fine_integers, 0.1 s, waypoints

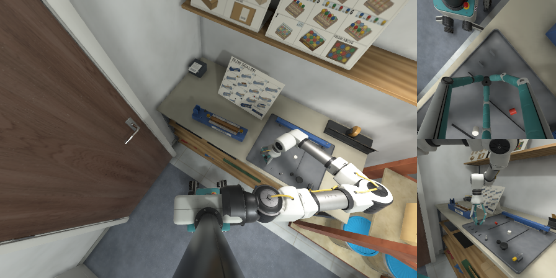R 307 -403 47, 0 0 -100, 95 -32 0, 17, tips 0 -14 198, 12 8 199, -15 8 199. Base. Camera 41 -13 1105, 36 0 -93, -3 -100 -1
30740,-40303,4749,25542,18266,19,1750,0,-1404,19786,1236,771,19864,-1454,849,19914,0,0,0

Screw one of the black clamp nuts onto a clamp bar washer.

37517,-31716,7568,23212,21120,164,245,0,352,19135,-1226,-484,18764,1124,-660,18726,3,31,-5
